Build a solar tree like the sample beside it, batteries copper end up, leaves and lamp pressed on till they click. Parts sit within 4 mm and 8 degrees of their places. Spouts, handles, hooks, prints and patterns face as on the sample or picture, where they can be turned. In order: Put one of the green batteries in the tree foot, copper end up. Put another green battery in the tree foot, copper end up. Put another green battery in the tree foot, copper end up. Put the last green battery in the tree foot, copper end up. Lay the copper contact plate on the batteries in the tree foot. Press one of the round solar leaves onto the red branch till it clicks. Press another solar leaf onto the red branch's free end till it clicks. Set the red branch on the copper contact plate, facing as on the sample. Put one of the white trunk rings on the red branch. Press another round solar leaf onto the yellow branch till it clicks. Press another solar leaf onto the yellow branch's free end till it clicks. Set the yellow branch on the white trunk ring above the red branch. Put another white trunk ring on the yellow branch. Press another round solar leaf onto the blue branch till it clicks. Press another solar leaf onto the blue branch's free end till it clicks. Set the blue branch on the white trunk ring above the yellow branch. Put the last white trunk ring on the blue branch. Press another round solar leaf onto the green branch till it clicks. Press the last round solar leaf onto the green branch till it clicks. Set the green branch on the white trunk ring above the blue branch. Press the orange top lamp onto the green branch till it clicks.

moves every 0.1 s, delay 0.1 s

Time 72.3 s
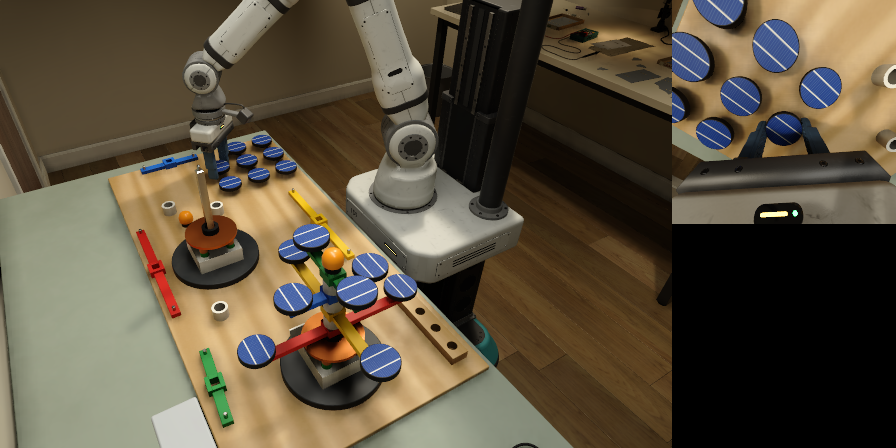C539 R430656499501600500474501403048e505541502

R482482465
R478488458
R477492455
R476495454
R476497454
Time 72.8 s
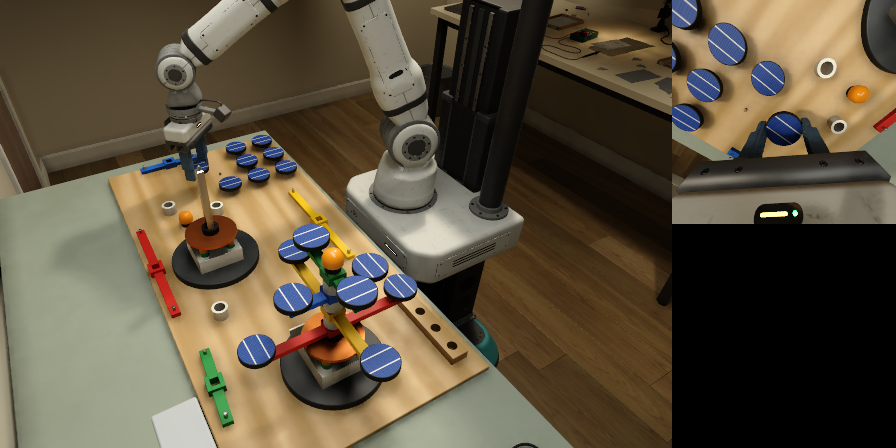C539 R420649480501600501474501403048e498544495

R476499454
R476500454
R476500454
R478501457
R481502462
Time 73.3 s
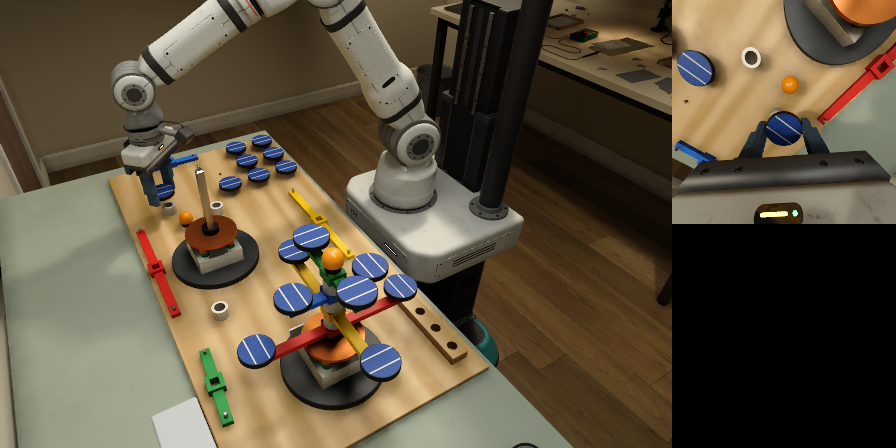C539 R407648456501600501474501403048e486552484

R485504471
R489505479
R494505488
R497502495
R499500499
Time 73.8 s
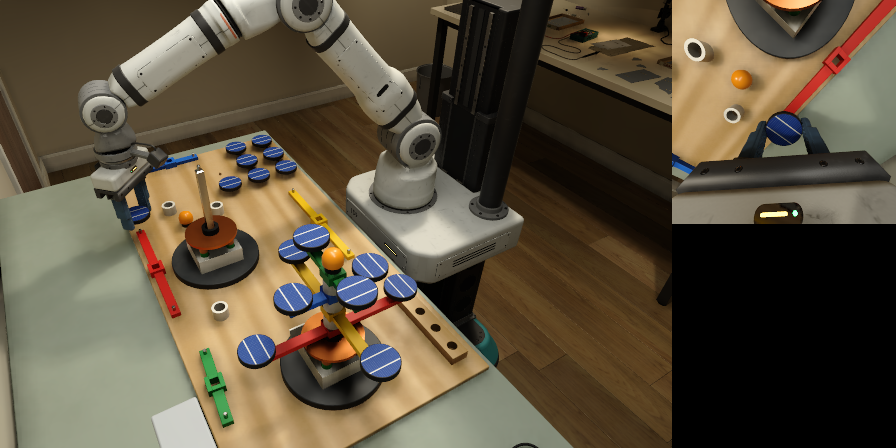C539 R401651444501600501474501403048e481558479

hold
hold
R501507501
R501513501
R500514501
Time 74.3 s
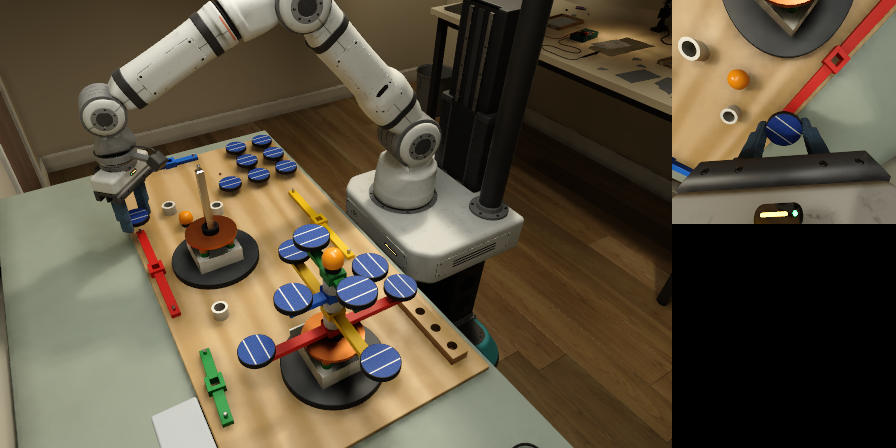C539 R401653444500600501474501403048e480558479

R500509500
R501507500
R501507500
R500508500
R499508500
